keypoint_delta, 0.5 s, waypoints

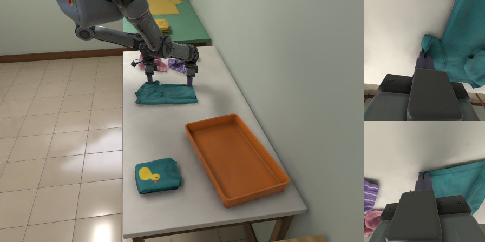R 50 918 1482, 0 100 0, 12 0 -99, 3. L -187 918 1508, 0 100 0, 12 0 -99, 5. Base. Camera 933, 0 63 78, 100 0 0

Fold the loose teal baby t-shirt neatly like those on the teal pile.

R499496497500500498499500507 L499493498499499505500499496 B500500500
